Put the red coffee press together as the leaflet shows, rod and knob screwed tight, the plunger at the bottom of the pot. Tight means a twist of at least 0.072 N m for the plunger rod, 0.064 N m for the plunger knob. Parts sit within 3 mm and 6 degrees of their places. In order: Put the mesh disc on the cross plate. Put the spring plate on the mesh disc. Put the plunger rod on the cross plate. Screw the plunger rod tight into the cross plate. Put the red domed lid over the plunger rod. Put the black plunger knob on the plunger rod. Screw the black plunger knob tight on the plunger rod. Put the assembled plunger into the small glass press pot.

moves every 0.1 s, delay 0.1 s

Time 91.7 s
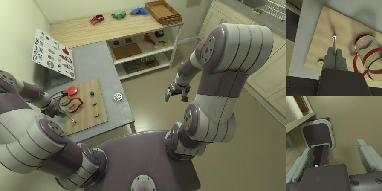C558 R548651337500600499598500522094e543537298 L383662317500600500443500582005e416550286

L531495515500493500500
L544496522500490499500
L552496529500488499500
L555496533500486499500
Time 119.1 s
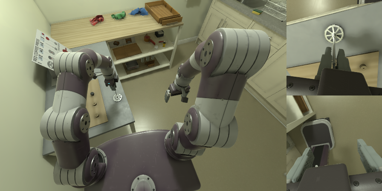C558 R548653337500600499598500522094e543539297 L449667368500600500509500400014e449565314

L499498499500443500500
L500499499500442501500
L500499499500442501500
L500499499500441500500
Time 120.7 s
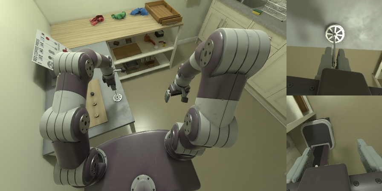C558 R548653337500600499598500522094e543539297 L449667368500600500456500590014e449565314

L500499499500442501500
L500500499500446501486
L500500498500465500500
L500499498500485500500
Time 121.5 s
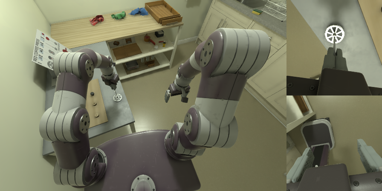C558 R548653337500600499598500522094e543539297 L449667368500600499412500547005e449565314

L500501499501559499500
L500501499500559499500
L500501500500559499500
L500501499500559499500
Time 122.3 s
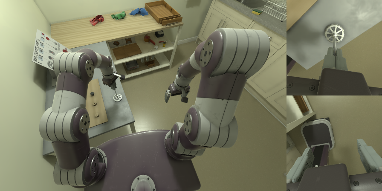C558 R547653337500600500598500522094e543539297 L449667369500600500564500577005e449565315

L500502499500560500500
L499502499500560500500
L499502499500559499500
L500503499500559499500
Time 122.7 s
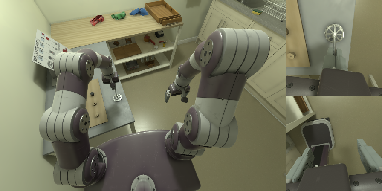C558 R547653337500600500598500522094e543539297 L449667369500600500600500498005e449565315

L500503499501560500500
L500503499501560500500
L500503498500559500500
L499502498500560500500
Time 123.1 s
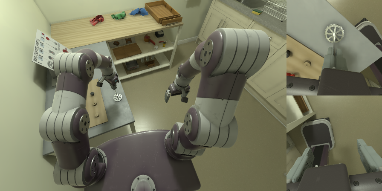C558 R547653337500600499598500522094e543539297 L449667369500600500561500421005e449565314

L499502498500560500500
L500502498500560500500
L500502498500560500500
L500502498500559500500
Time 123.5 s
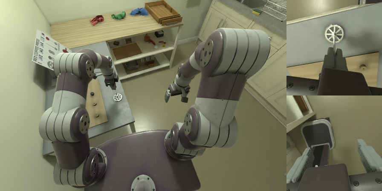C558 R548653337500600500598500522094e543539297 L449667369500600500465500406005e449565314

L499502498500560500500
L499502498500557500500
L499502498500544500500
L500502498500530500500
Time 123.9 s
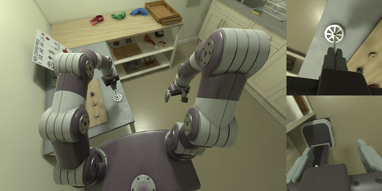C558 R547653337500600500598500522094e543539297 L449667368500600501414500450005e449565314

L500502498499521500500
L499502498499515500500
L499502498500508500500
L499502499500503500500
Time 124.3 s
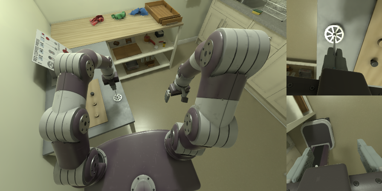C558 R547653337500600499598500522094e543539297 L449667368500600500404500471005e449565314

hold
hold
L499499499500500500500
hold
hold
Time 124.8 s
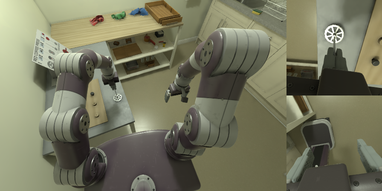C558 R548653337500600499598500522094e543539297 L449667368500600500404500472005e449565314

hold
L500499499500500500529
hold
hold
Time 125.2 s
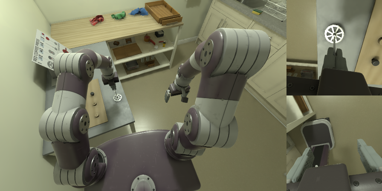C558 R548653337500600500598500522094e543539297 L449667368500600500404500472026e449565314

hold
hold
L500498498
L500495498500499500500
L499487498
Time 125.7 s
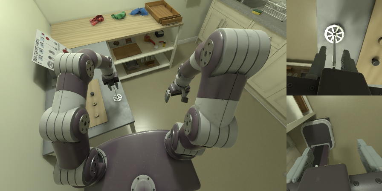C558 R548653337500600499598500522094e543539297 L449667368500600500404500472034e449565314

L498480499500499500540
L491480502501498500540
L482486505502496501540
L468498510504493501520
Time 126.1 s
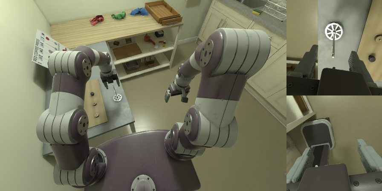C558 R547653337500600499598500522094e543539297 L446660369500600501405500470076e447561312

L456509514505491502500
L448517515506489503500
L443520515507488503500
L441520513507488504500
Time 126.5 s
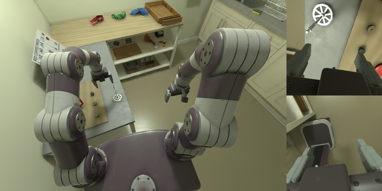C558 R548653337500600500598500522094e543539297 L427664375496600508410500456094e437567315

L440520511507488505500
L440520509506487505500
L439519508506487505500
L439519506507488505500
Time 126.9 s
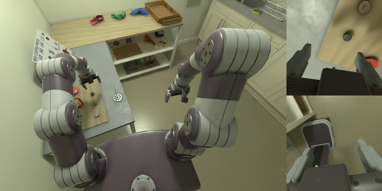C558 R548653337500600500598500522094e543539297 L401673380489598515420500440094e425577318

L438519503506488506500
L438518501506487506500
L439517499506487506500
L448516498505490506500
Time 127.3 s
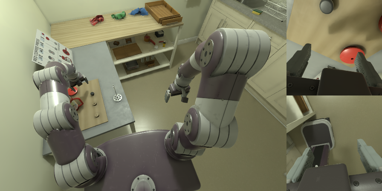C558 R548653337500600500598500522094e543539297 L375682381479596519433500426094e413589318

L458515499503492505500
L473513499502494504500
L486509499
L495504499
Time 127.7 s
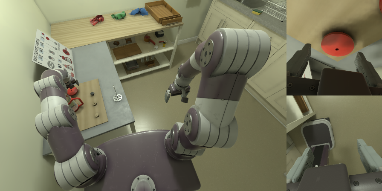C558 R548653337500600500598500522094e543539297 L359688380472594520441500419094e408599318

L499500500501500501500
hold
L501499499
hold
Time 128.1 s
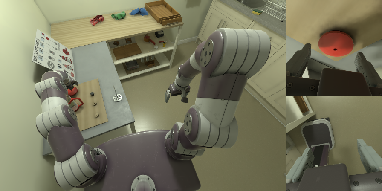C558 R548653337500600500598500522094e543539297 L358689381471593521441500419094e408599318

L501501498
L501505498
L500511497
L500516497500499500500
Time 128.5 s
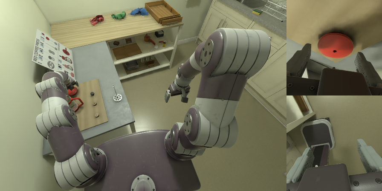C558 R548653337500600500598500522094e543539297 L358692380471593521441500419094e407601318

L500515498
L501511499
L501505500
L501501499
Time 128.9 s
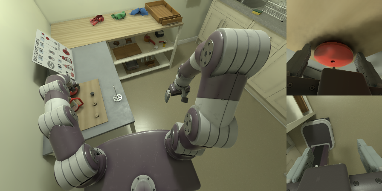C558 R548653337500600500598500522094e543539297 L358697380471593520442500419094e407606318

hold
L500498499501500500480
hold
hold
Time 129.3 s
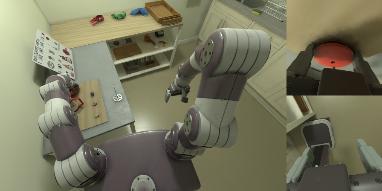C558 R548653337500600500598500522094e543539297 L358697380471593521442500419081e407605318

L501499499
hold
hold
L501499499500500500490
hold
hold
L502499499
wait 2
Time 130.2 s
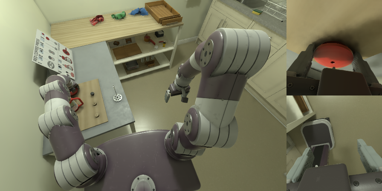C558 R548653337500600499598500522094e543539297 L358697380471593521442500419081e407605318

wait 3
L500493499500501500500
L501485499
L505472499500503500500
L512461498500506500500
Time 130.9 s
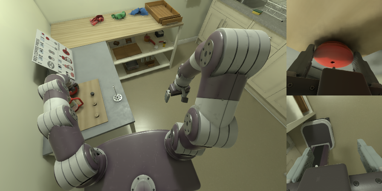C558 R548653337500600499598500522094e543539297 L359693380471593522441500420081e408599317

L526456495500509500500
L540457492499511500500
L551460490499512499500
L558465489499512499500
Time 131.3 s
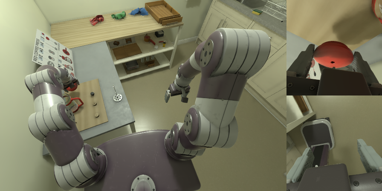C558 R548653337500600499598500522094e543539297 L371675378473593526430500429081e416577313

L561469487499512499500
L562470484499512499500
L561473480499512499500
L562476477499512499500
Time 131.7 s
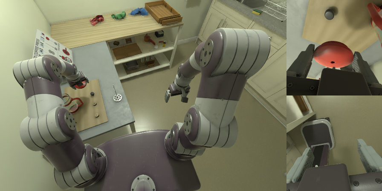C558 R548653337500600499598500522094e543539297 L397662373478593530418500442081e430560305

L562480475499512499500
L561484472499512499500
L557488471499512499500
L551492472499511499500
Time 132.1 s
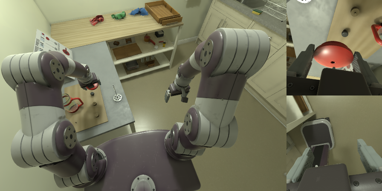C558 R548653337500600499598500522094e543539297 L423653362484593533409499458081e442549293

L537495479499508499500
L524498486499505499500
L512500492
hold
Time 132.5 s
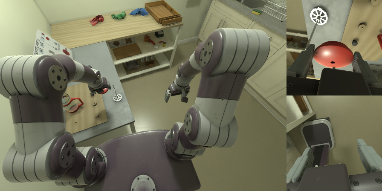C558 R547653337500600499598500522094e543539297 L437652355488593534406500467081e447546288

hold
L500499499
L501499500
L505499504
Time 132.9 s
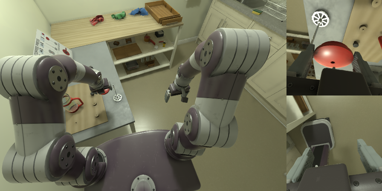C558 R548653337500600499598500522094e543539297 L438652355488593534406500467081e447546288

L510499509
L518498517
L523499522
L522502522
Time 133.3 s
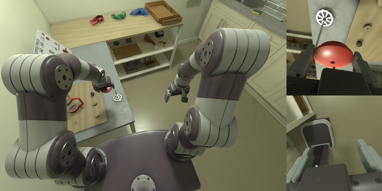C558 R548653337500600500598500522094e543539297 L444652361488593533406499467081e450549293

L518505518
L510511509
L504515502
L500515499
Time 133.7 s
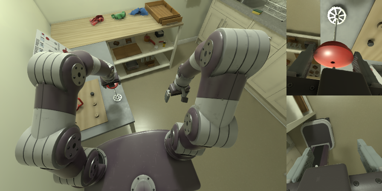C558 R547653337500600499598500522094e543539297 L450656367488593533406500467081e453553298

L500514499
L499518499
L499522499
L499535497
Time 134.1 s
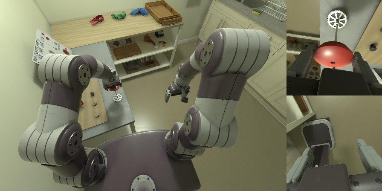C558 R547653338500600500598500522094e543539298 L450662368488593535406500467081e453557302

L499547498
L499554498
L499544502
L500535499
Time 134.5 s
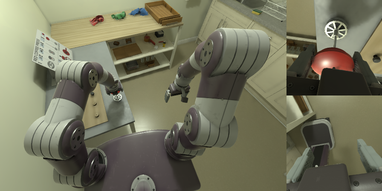C558 R548653337500600499598500522094e543539297 L450681367488594533406500467080e454571308

L500527497
L500518498
L499510499501500500514
L499504499
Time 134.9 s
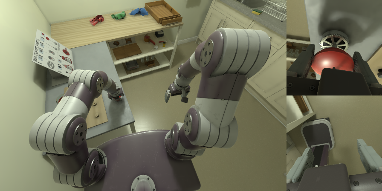C558 R548653337500600500598500522094e543539297 L450692367488593534406500467093e454580309

hold
hold
L500499499
hold
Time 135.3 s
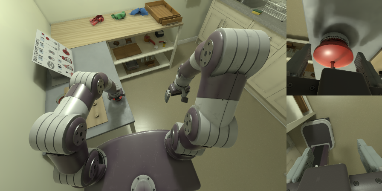C558 R548653337500600499598500522094e543539297 L450692367488593534406500467094e454580309

hold
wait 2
L498499499
hold
hold
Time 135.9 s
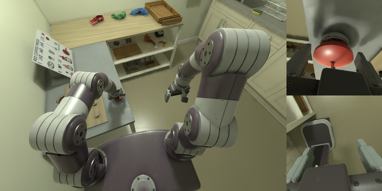C558 R548653337500600499598500522094e543539297 L450692367488593534406500467094e453580309

hold
L500495499
L500490498
L502482494
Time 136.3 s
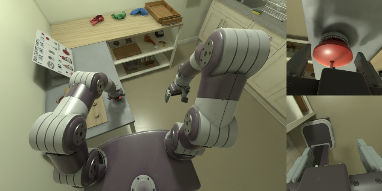C558 R548653337500600499598500522094e543539297 L450691367488593534406500467094e453578308

L503475487500499500500
L503473478499495500500
L502477471499488500500
L496485470498477499500
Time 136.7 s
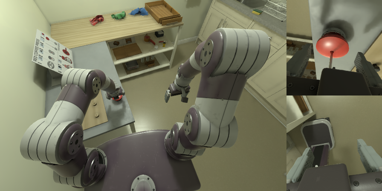C558 R548653337500600499598500522094e543539297 L451681360486593533408500462094e455568300

L488493471497466498500
Re500500501 L483499474497458498500e500501494
L480503478497454498500e497504501
L479504479497453497500e494505506
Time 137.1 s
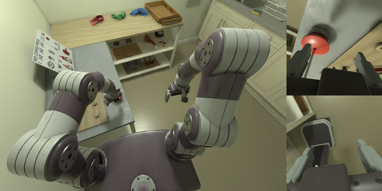C558 R548653337500600499598500522094e543539298 L446678349475595520439501421094e454567297

L480504482498452496500e491505508
Re500501500 L480504488499452496500e489509510
L480504495499452497500
L479505501500452497500
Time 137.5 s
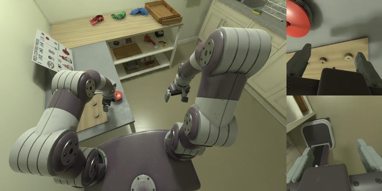C558 R548652337500600499598500522094e543538297 L437680343474597499507501400094e450570302

L479504506501453497500
L480504509502454497500
L481503511503454497460
L481503512503453498460
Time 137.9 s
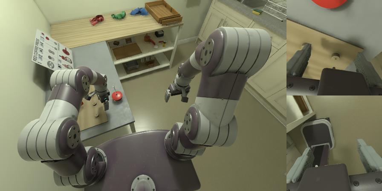C558 R548652337500600500598500522094e543538297 L428682346486598485571500430094e441576308

L482502514503454499463e480510512
Re500498502 L483502517504454500500e480505514
L483502518505453500500
L483502518505453500500
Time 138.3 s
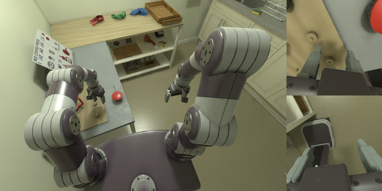C558 R548653337500600500598500522094e543539297 L420684353499599484600500493052e433580313

L483501519504453501500
Re500500500 L483501519504453502500e486506508
L483501520504453503500
L482502520503453503500
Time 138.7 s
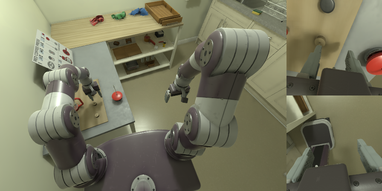C558 R548653337500600500598500522094e543539297 L413686362506600492579500561052e426584316

L482502519503454504500
L481501519502454505500
L482501518502455504500
L485504515502461504500
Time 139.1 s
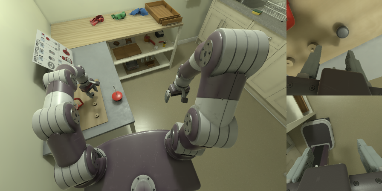C558 R548653337500600500598500522094e543539297 L404687370503600498521501598052e423589319

Re500500500 L488505512501470503500e496511508
L492505507500481502500
L496505503500491502500
L499502500501497501500
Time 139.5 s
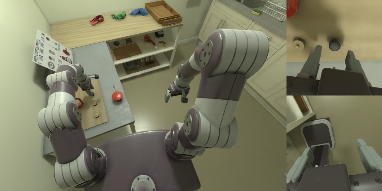C558 R548654337500600500598500522094e543539297 L400689375500600499481501598052e422594321

hold
hold
hold
hold
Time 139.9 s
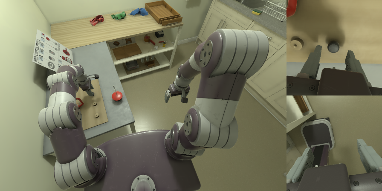C558 R548654337500600499598500522094e543539297 L400690375500600500480500598052e421594321

hold
Re499505494 L499503498
L499507498
L499512497
L498515498
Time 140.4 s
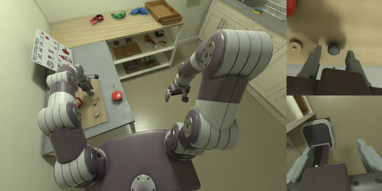C558 R548651337500600500598500522094e543539295 L399691375500600500480500598052e421594321

L499516498
L500510499
L500504499
hold
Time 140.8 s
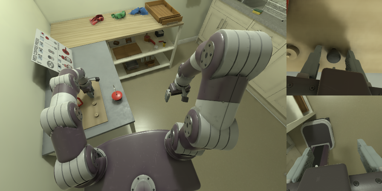C558 R548652337500600499598500522094e543539295 L399696374500600500480500598052e421598321

hold
L501499499500500500460
L501499499500500500460
L500499499500500500460
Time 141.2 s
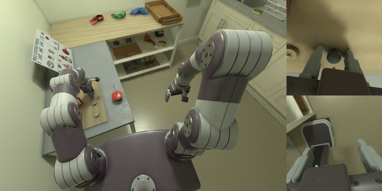C558 R548652337500600499598500522094e543539295 L399696374500600500480500598027e421598322

L500499499500500500490
L500499499500500500490
L500499499500500500490
hold
hold
L501499499
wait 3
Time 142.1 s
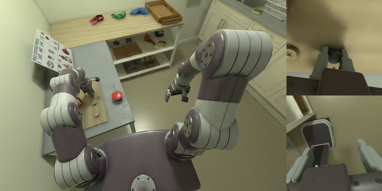C558 R548652337500600499598500522094e543539295 L399696374500600500480500598026e421598322

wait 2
R500496499 L500496499
R500491499e500492501 L500490499e500492500
R501485499e500484503 L500484499e500486500
R501480499e500479503 L500479499e500481501
R500475499e500478499 L501476499e500478500
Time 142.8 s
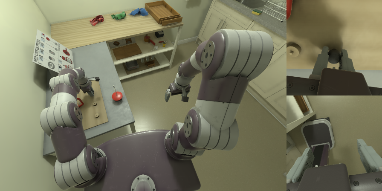C558 R548651337500600500598500522094e543537295 L399696374500600500480500598026e421597321

R500472499e499477496 L500472499e501475500
R500474499e500478498 L500473499e500477500
R500477499e500479501 L500477499e500479500
R500479499e500479502 L501479499e500480501
